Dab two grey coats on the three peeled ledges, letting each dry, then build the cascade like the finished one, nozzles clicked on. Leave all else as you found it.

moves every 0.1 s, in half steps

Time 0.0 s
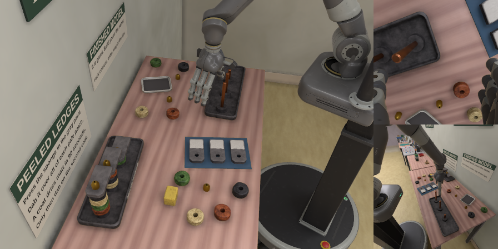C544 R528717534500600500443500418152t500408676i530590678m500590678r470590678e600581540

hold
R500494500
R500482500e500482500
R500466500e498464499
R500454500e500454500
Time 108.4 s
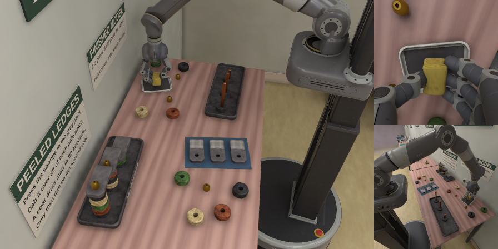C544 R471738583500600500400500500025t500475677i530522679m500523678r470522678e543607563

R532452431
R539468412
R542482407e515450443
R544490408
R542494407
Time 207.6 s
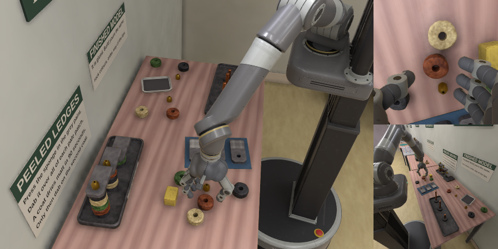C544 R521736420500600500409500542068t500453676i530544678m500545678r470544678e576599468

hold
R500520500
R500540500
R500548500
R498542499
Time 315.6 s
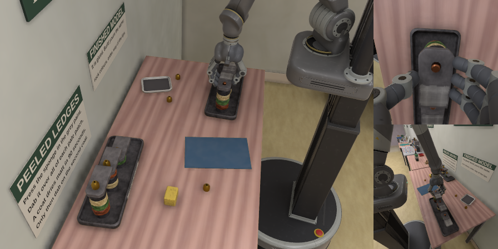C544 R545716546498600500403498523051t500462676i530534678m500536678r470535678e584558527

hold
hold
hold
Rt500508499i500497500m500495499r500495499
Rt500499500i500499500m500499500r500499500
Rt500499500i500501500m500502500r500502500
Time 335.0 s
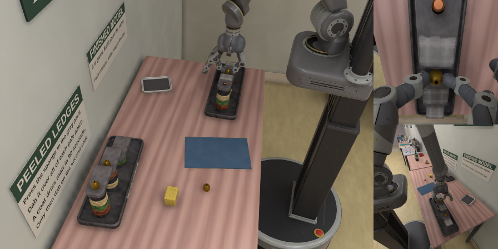C544 R550718566500600500403500525017t500480675i530595676m500520678r470595676e581559539

R500510500
R500512500e487508503
R500514500e485508504
R500516500e486508506
R500514500e488508505
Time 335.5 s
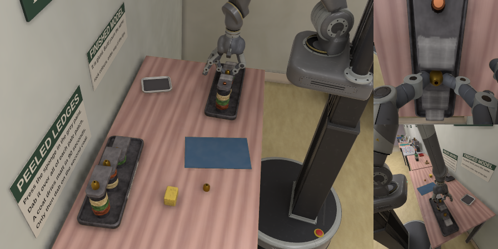C544 R550720566500600500403500526017t500480675i530595676m500519677r470595676e579560539

R500514500e488508505
Re490508506
hold
hold
hold
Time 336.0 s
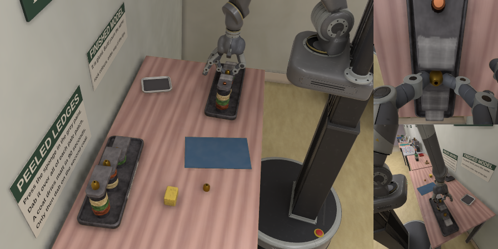C544 R550720566500600500403500525017t500479675i530594676m500519677r470595676e579560539

R500508500
R501504498
R501498498
R500494500
R500494500
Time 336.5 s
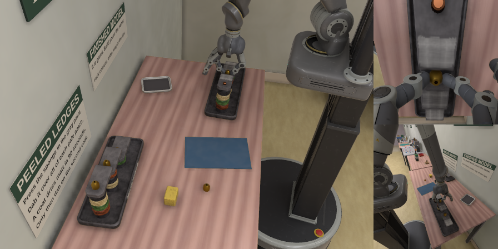C544 R550720566500600500403500526017t500479675i530594676m500519677r470595676e579560539

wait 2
Rt500511496m500482493
R501494498t500501500m500499500
Rt500499500m500501500
R500494500t500497500m500502500
Rt500496499m500502499
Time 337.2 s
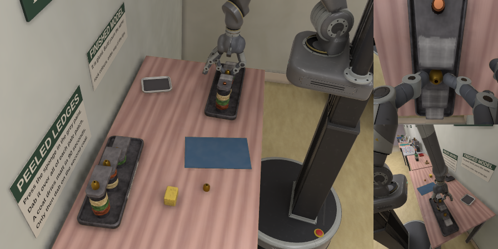C544 R550718566500600500403500525023t500476676i530595676m500522678r470595676e580559538

R500492500t500492499i500509496m500507499r500509496
R499472497t500493500i500517491m500507500r500517491
R499450488i500520488r500517490
R491442460i500516489r500516489
R481448430500502500500i500513490r500514490
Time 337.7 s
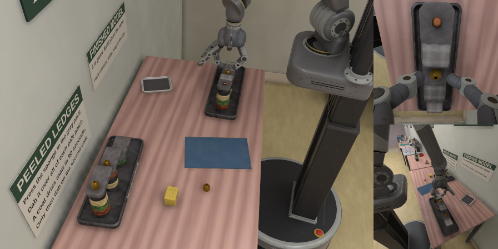C544 R548708560500600500403500526036t500469675i530616664m500529678r470616664e589555534

R478472406i500509493r500511492
R480496394500504500500i500506495r500506495
R483514391500504500500e494508445
R485522392498504499500
R482526393498504499500i500501499r500503497
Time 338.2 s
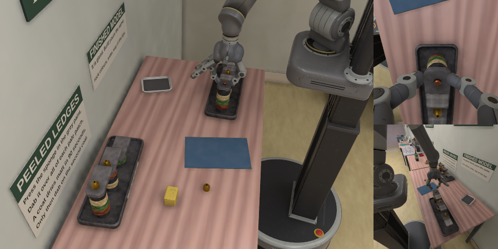C544 R543709532500600500404500530037t500469675i530624657m500529678r470622659e592554520

R480526394498504499500r500503497
R480524394499504502500
R480524394499504502500
R481526394497504501500r500504496
R480526394497504501500
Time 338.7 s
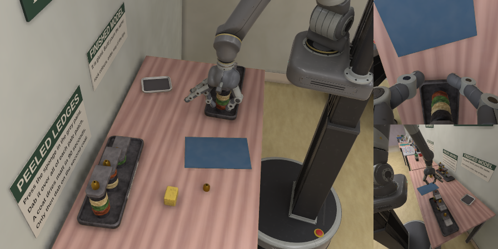C544 R536716502500600500406500534037t500469675i530624657m500529678r470622659e588561503

R479524395497504501500
R481524394500504500500e499538435
R479524395500504500500e501542431
R480524394497504501500e501542436
R480526394497504501500e500542442
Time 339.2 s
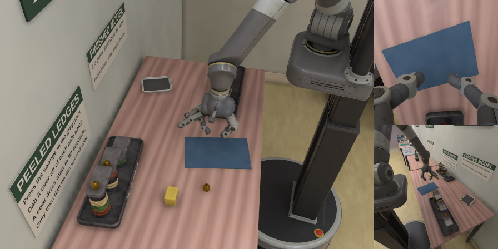C544 R530723473501600500407500537037t500469675i530624657m500529678r470622659e587572485

R480526396499504502500
R480526396499504502500
R480526396
R480530401497504501500
R482532411
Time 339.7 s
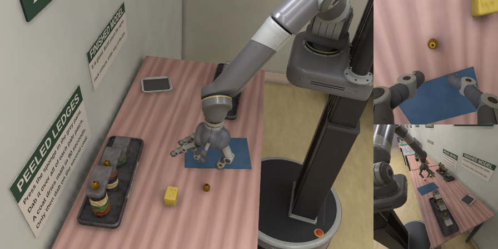C544 R525730447500600501409500541037t500469675i530624657m500529678r470622659e587587469

R487532433499502502500
R490530457499502502500
R496518480
hold
R499498502
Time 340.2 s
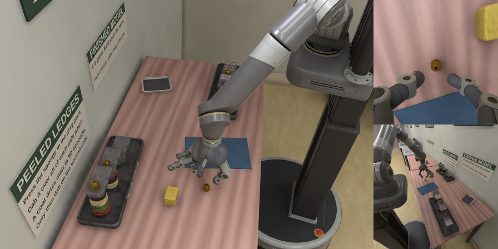C544 R523736436500600500409500542037t500469675i530624657m500529678r470622659e586596463

hold
hold
R500500500
R500510500
R500530500
R500544500
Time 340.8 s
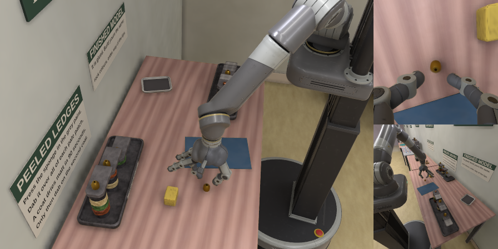C544 R523739436500600500409500542037t500469675i530624657m500529678r470622659e585597463

R500546500
R500538500
R502528501
R500516500
R500508500
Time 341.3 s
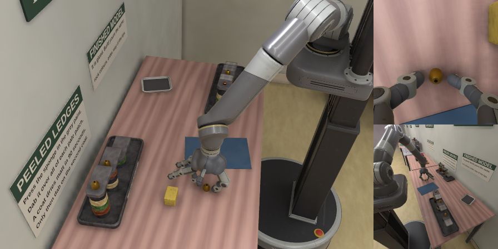C544 R523748436500600500409500542037t500469675i530624657m500529678r470622659e582604461

hold
hold
Rt500503500m500496500r500503498
Rt500511500m500488500
hold
